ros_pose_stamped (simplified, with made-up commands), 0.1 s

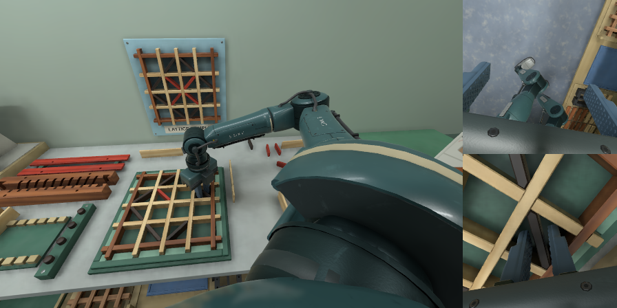R 405 -298 31, 1 0 -100, 1 -100 0, 21. L 308 387 146, 0 0 -100, 72 -69 0, 110. Base. Head -50 38. Camera 85 -66 495, 51 -60 -62, -77 -64 0
right_pose: {position: {x: 0.4047, y: -0.2976, z: 0.0311}, orientation: {x: 1.000, y: 0.006, z: 0.003, w: 0.001}}
right_gripper: {position: 0.0207}
left_pose: {position: {x: 0.3085, y: 0.3871, z: 0.1465}, orientation: {x: -0.919, y: -0.394, z: -0.002, w: 0.001}}
left_gripper: {position: 0.1100}
base: {forward: 0.0000, left: 0.0000, turn_left: 0.000}
head: {pan: -0.873, tilt: 0.663}

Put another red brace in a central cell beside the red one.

right_pose: {position: {x: 0.4047, y: -0.2974, z: 0.0409}, orientation: {x: 1.000, y: 0.005, z: 0.004, w: 0.000}}
left_pose: {position: {x: 0.3083, y: 0.3873, z: 0.1467}, orientation: {x: -0.919, y: -0.394, z: -0.002, w: 0.001}}
base: {forward: -0.0001, left: 0.0000, turn_left: 0.000}
